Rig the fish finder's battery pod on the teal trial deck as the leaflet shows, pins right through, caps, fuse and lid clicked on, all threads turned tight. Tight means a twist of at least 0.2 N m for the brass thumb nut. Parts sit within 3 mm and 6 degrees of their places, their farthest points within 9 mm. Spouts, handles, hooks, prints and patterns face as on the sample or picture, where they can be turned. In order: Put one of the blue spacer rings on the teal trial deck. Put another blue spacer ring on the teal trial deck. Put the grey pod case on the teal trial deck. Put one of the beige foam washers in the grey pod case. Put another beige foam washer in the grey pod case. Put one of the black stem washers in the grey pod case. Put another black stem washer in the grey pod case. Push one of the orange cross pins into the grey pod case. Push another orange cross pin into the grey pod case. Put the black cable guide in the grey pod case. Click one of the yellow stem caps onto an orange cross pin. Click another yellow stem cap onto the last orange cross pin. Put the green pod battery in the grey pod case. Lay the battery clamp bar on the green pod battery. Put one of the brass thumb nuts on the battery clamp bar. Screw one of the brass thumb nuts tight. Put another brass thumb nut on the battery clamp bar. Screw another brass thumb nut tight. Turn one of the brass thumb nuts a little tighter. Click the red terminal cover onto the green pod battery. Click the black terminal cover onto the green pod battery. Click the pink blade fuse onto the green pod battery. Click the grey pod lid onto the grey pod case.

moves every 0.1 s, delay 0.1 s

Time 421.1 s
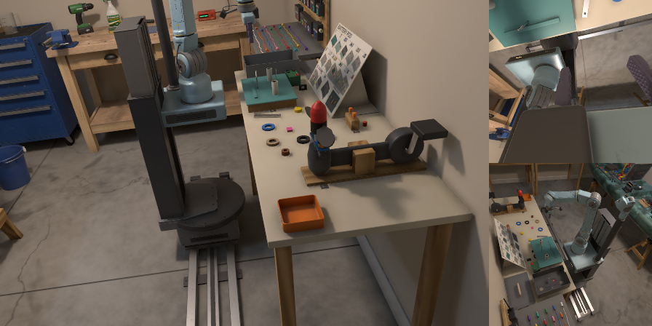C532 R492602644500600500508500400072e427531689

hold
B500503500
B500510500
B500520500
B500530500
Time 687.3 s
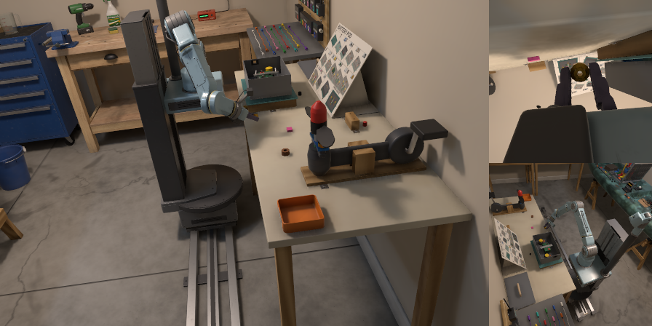C532 R495673607575556535458499591024e429583638

R524506502502500495500
R512503502
hold
hold
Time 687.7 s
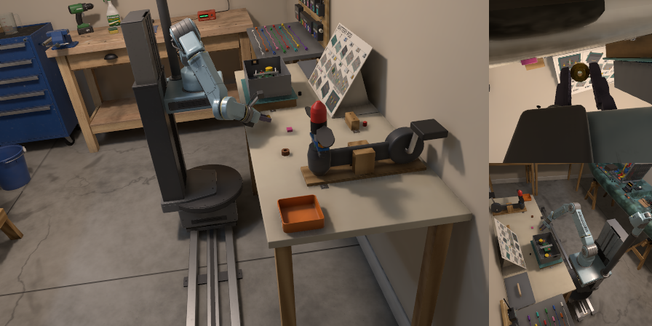C532 R504675607578550537458499591024e433590635

hold
hold
hold
R500500499
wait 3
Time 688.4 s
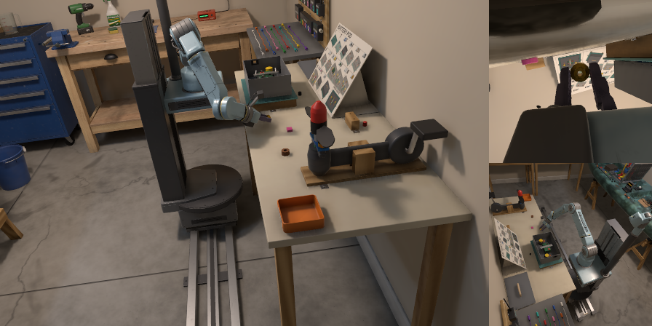C532 R504675607578551537458499591024e433590635

R499505500
R499511500
R499511500
R500508500
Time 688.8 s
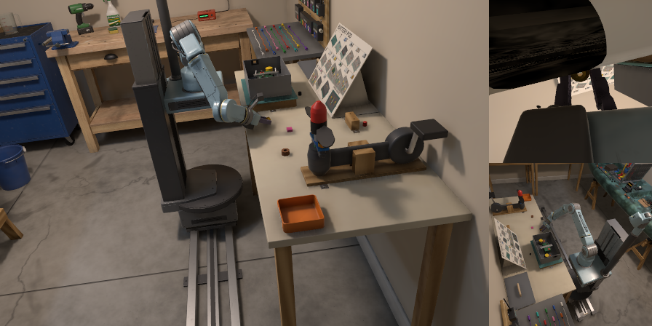C532 R504678607578550537458499591024e433591634

R500504500
hold
hold
R500500500500500500510
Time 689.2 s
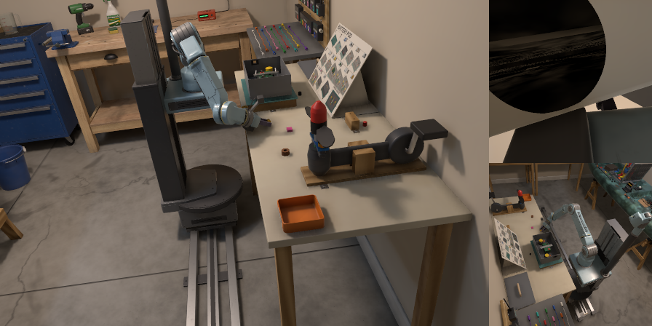C532 R504680607578550537458500591024e433593634

R500500500500500500508
hold
hold
hold
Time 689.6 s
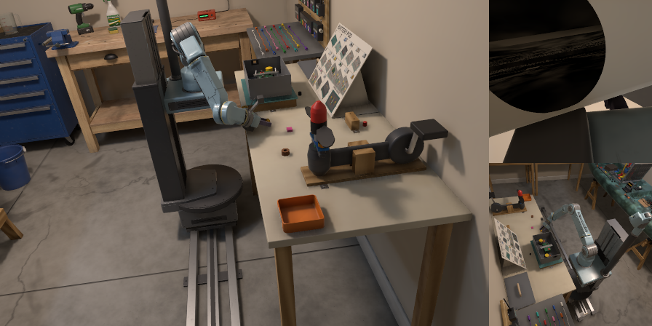C532 R504680607578550537458500591032e433593634

R500500499498500505500
R501499497495500510500
R502499498493500515500
R501500499491500519500
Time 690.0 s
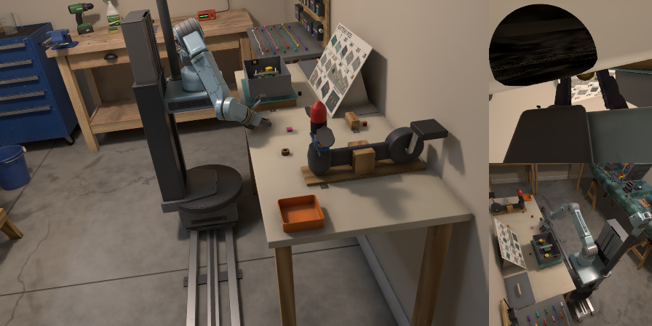C532 R504679606572560534458499591032e436590635

R501499500490500520500
R500499500490500520500
R500500500491500520500
R500500500491501520500
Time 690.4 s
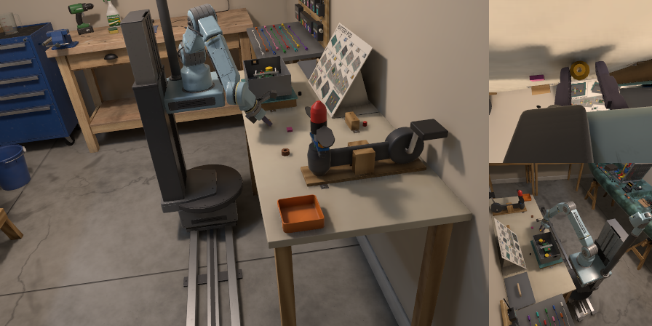C532 R504679606551583524458499591032e450580644

R500500500490500520500
R500500500490500520500
R501500500491500520500
R500500500491500520500
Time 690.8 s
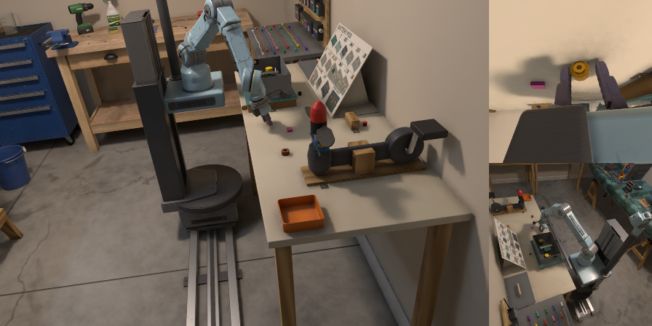C532 R504679606523597511458500591032e466575655

R500501500490500520500
R500501500490500520500
R500501500491500521500
R500502500491500521500
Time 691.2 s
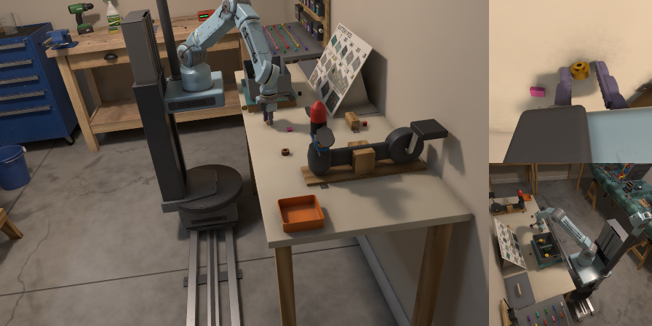C532 R504678606489599495458499591032e486579670

R500502501490500520500
R500502501490500520500
R500502501492501518500
R500502500493500515500
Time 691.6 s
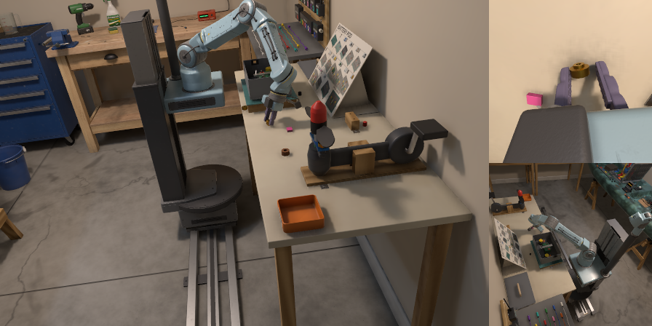C532 R504679606464592484458500591032e497586678

R499501500496500508500
hold
R499500500500500500500
hold
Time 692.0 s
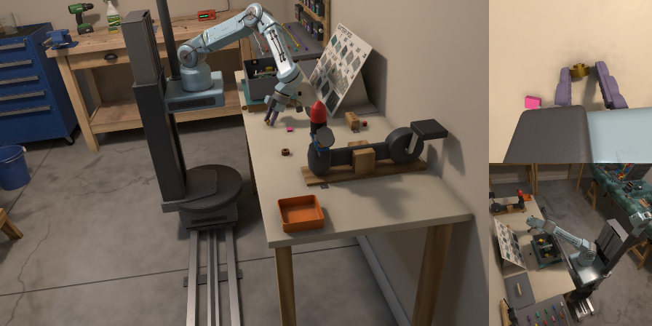C532 R504679606454587479459500591032e503592682

hold
hold
hold
R500500500500500500467
hold
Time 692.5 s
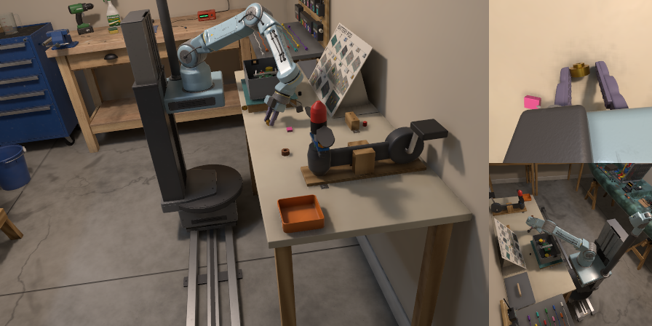C532 R504679606454587479458500591032e503592682

hold
hold
hold
hold
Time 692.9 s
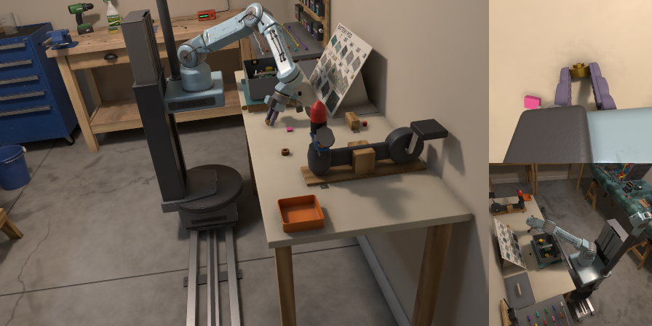C532 R504679606454587479458500591024e503592682

hold
hold
R500490500
R500477500
R501463502501500499500e488475505
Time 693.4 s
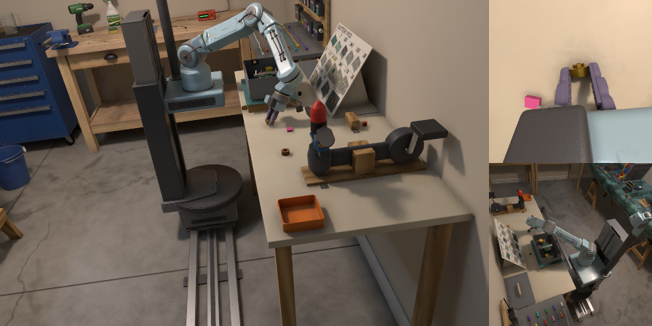C532 R504677606454587479458500591024e503591682

R502455506502499496500
R504453517506498488500
R506457529510496481500
R508463539513495476500
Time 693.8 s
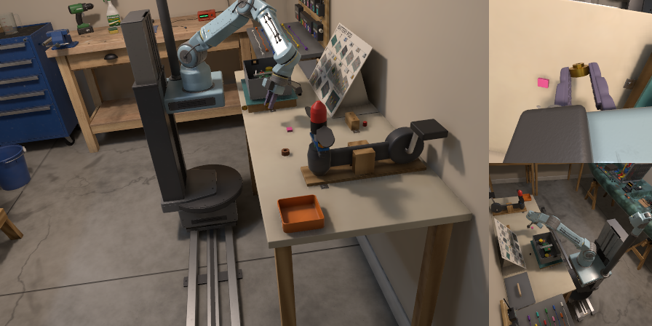C532 R505660610463591482457500590024e495576686

R509470546515495474500
R510473550516495473500
R510475552516495473500
R511476554517495473500
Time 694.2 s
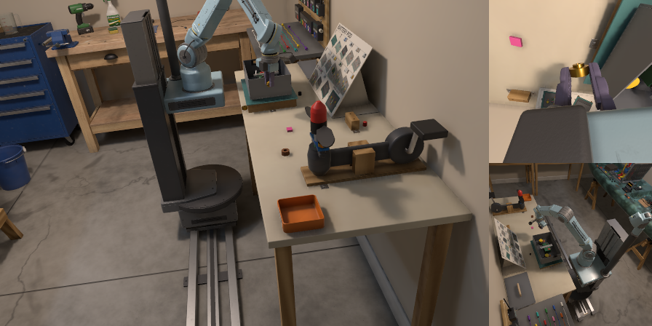C532 R509646629500600501450500587024e475554691

R510476554518495474500
R510475554519494474500
R509475553519494474500
R509477555519495474500
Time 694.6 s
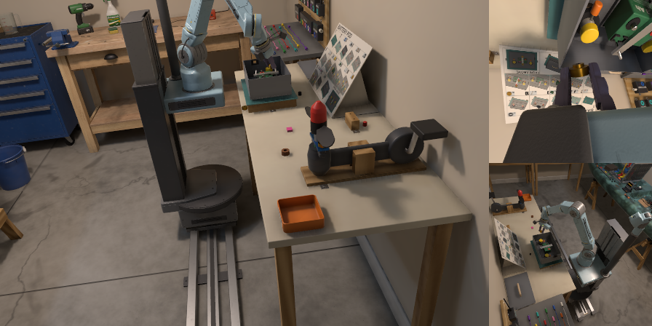C532 R514635652538589526443499582024e457543694

R509481554519495476500
R507494547516495480500
R505509537513497485500
R504526524509498491500
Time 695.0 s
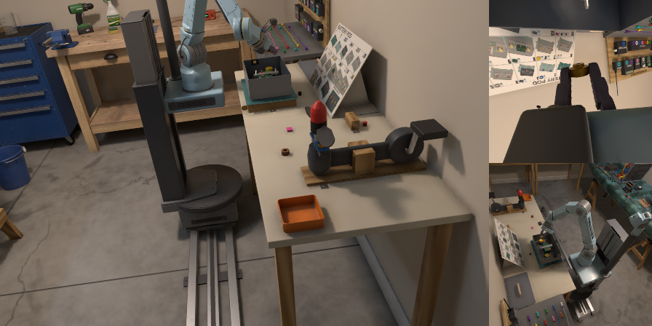C532 R518628677563558551437500578024e450541695

R502538512505499495500
R500534503
R499525501
R500513500
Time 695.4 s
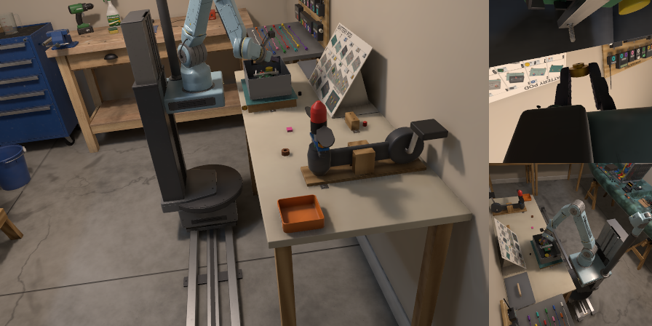C532 R519641682566550556436499577024e457546687

hold
hold
hold
R501503500
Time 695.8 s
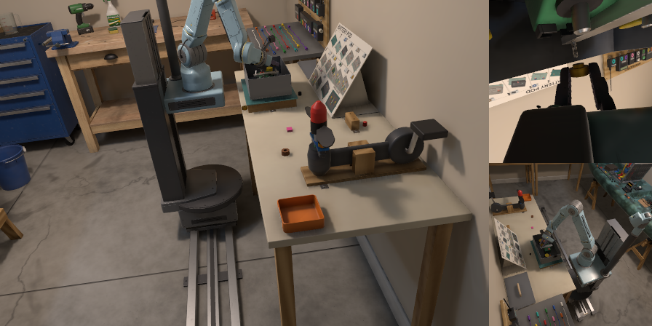C532 R519644682566551556436499577024e458548685

R501506499
R501507499
R500505500e500503494
R500503500
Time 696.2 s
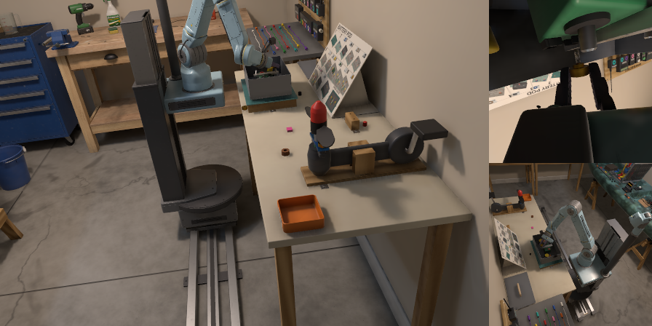C532 R519646682566550556436499577024e460549684

hold
hold
hold
R500503500
R500506500
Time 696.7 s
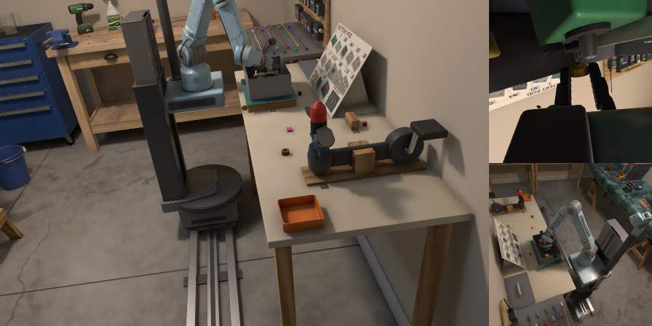C532 R519647682566550556436499577024e459549683

R500506500
R500505500
hold
hold
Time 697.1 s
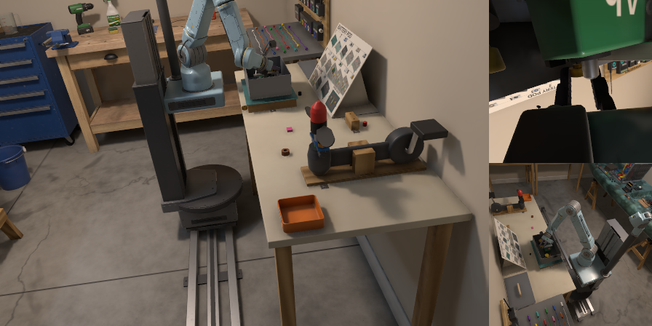C532 R519650682566551556436499577024e461551681

hold
R500499499500500500510
R500499499500500500509
hold
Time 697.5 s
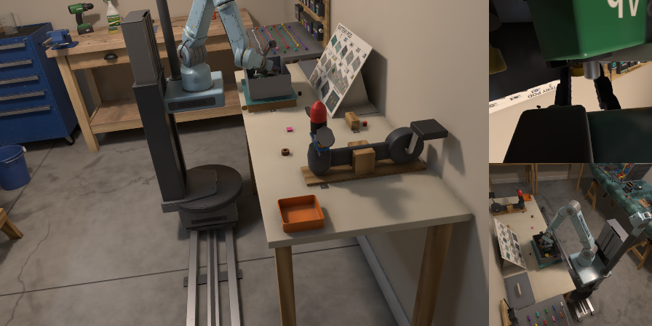C532 R519650682566551556436499577032e461551681

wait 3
R501500499
R502500498499500501500
R501501499495500506500
R500501500491500511500
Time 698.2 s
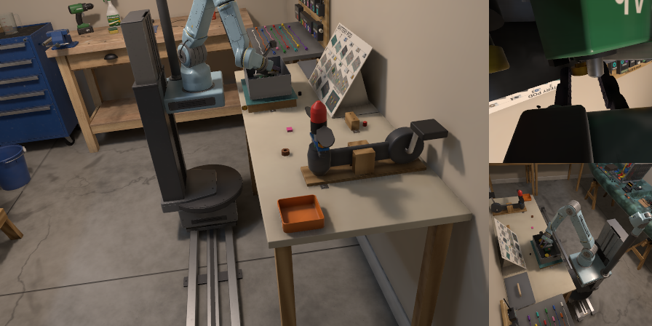C532 R520650681566551555436499577033e461551681

R501500501487497514500
R501500500484493516500
R501500501483489517500
R501500501482484517500
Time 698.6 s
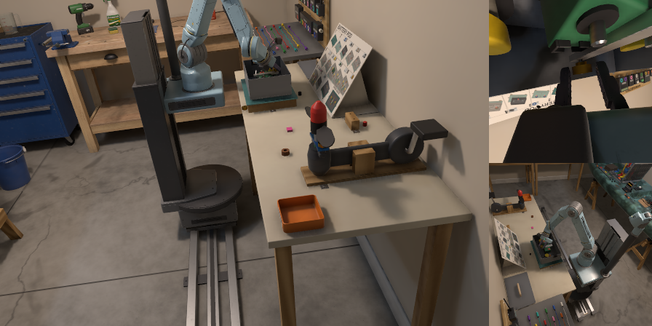C532 R520650681550572547432500573033e462546692

R502501502480477515500
R502501503480470512500
R501501505478463510500
R500502505477459507500
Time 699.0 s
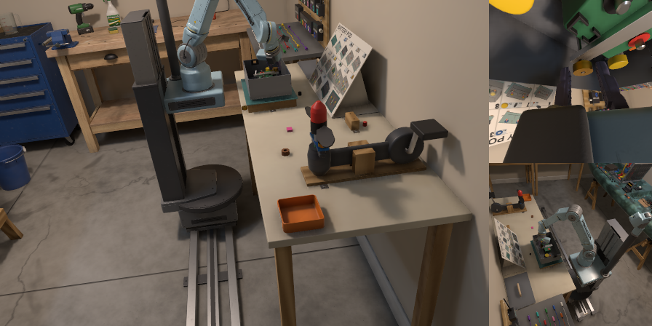C532 R521650682518592534411500546033e467545702

R500501506476455503500
R499501506477452500500
R497501506486450498500
R496502506495448499500
